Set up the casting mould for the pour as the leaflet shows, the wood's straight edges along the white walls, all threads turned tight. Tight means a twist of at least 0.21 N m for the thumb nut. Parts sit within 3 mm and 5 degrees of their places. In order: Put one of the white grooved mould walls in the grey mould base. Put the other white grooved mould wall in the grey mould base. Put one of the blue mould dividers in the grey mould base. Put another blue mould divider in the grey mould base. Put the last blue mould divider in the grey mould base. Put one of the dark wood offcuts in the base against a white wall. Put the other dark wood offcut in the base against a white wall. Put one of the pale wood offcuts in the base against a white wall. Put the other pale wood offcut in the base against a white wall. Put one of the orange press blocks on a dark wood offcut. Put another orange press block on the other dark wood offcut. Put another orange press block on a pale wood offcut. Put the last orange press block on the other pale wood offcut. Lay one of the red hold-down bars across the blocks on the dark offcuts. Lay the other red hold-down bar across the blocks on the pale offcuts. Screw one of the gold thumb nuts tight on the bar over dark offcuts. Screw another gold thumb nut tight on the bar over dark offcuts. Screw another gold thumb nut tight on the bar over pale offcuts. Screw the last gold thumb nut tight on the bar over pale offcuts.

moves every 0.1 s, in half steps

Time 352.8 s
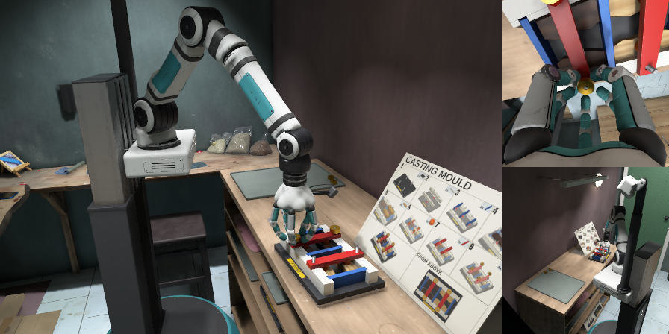C519 R522627467500600501422501438038t500473646i526491647m517522646r484522647l474492647e465495513

hold
R499464503
R502434512t500499500m500501500
R516440552500498500500
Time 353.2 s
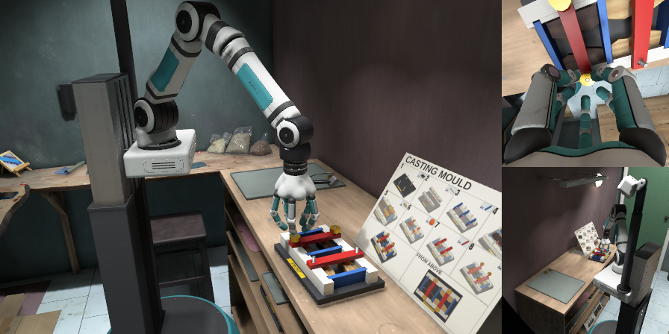C519 R523619469500600501422501438039t500473646i526492647m516522646r484522647l474492647e462492516

R530462591500492500500
R537478610500472500500
R536488612500448500500
R536494612500434500500
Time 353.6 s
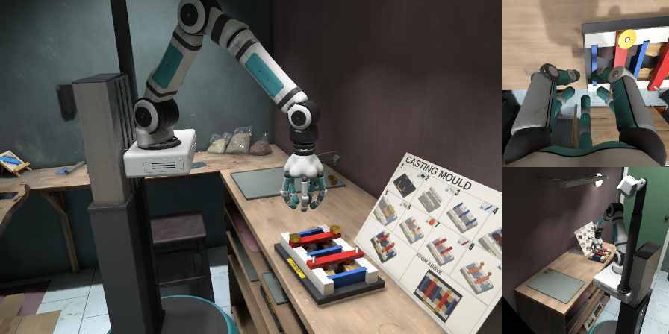C519 R532615493500600500442500418039t500472646i526492647m516523646r484522647l474492647e462487527

R538498612500426500500
R537500610500418500500
R537502610502414499500
R537502610502410499500
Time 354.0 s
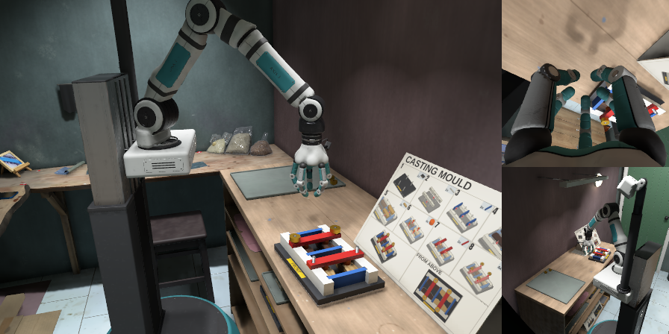C519 R540615514500600500493499400039t500472646i526492647m516523646r484522647l474492647e466486537

R537504610502406499500
R538506612500402500500
R538508612500400500500
R537508610502398499500
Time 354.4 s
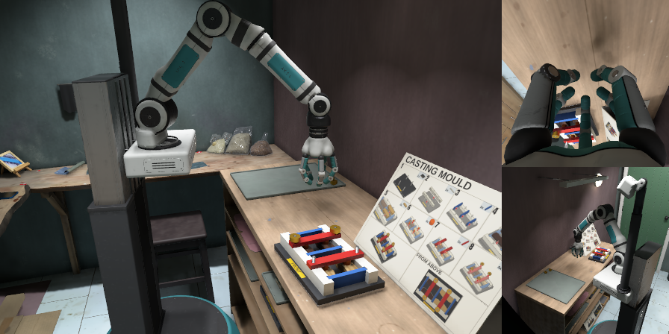C519 R549617539500600499563499422039t500472646i526492647m516523646r484522647l474492647e471489547

R536510608503398501500
R536512608500398500500
R537514610502398499500
R535514609502400499500
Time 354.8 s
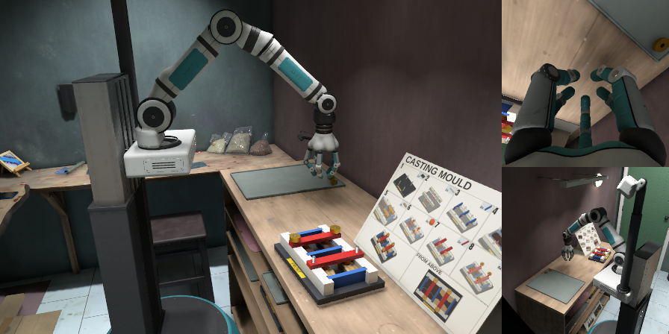C519 R559620566499600499600501499039t500472646i526492647m516523646r484522647l474492647e478494557

R536514608502402499500
R536516608502406499500
R536520606500412500500
R536524606502416499500
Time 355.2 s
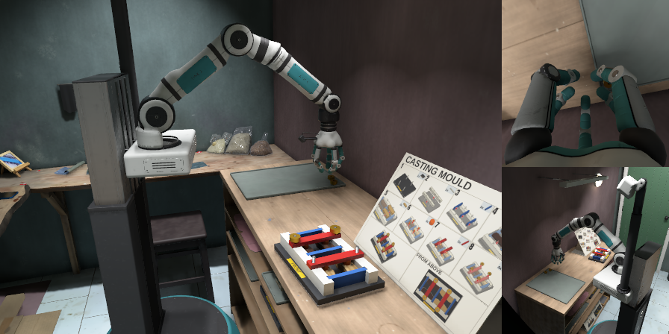C519 R568625590499600499577501564039t500472646i526492647m516523646r484522647l474492647e485504568

R536528606502420499500
R536534602502428499500
R534542594502438499500
R522548568501460497500
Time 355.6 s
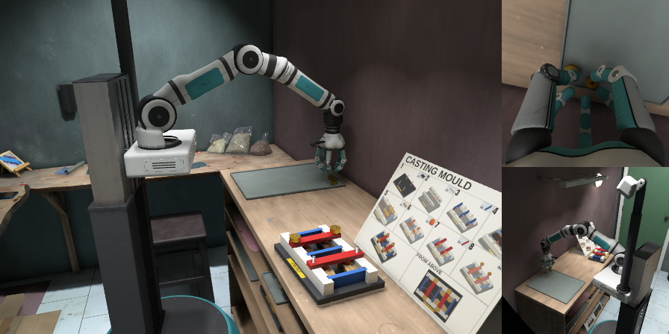C519 R576633612499600499535501594039t500472646i526492647m516523646r484522647l474492647e492520580

R512546540501482497500
R506526517
hold
R497498499502500499500
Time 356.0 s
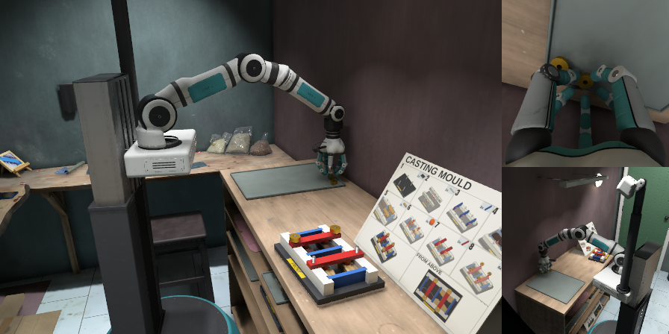C519 R577639616500600500531500595039t500472646i526492647m516523646r484522647l474492647e494527583

hold
hold
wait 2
R499496496
R498496494
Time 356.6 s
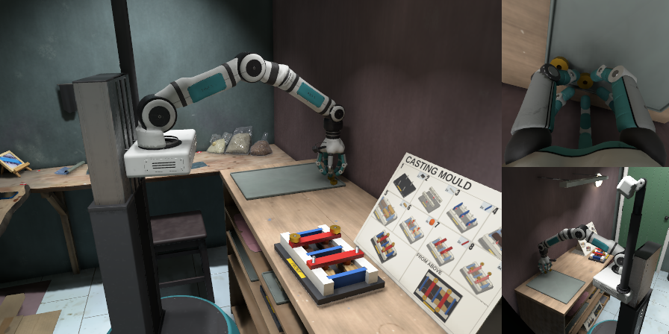C519 R577639616500600500531500595039t500472646i526492647m516523646r484522647l474492647e494527583

hold
hold
R499498498
hold
R499500498
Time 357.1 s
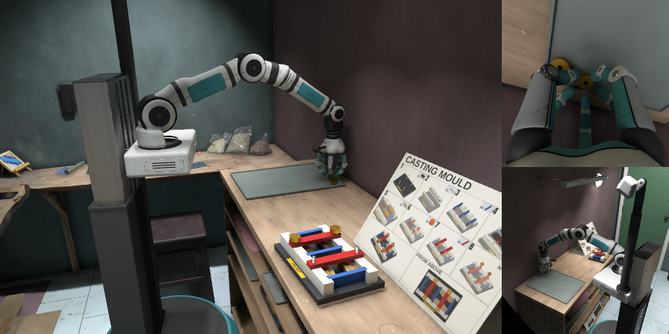C519 R577639616500600500531500595039t500472646i526492647m516523646r484522647l474492647e494527582

R497504499
R497510499
R497516499
R492514496
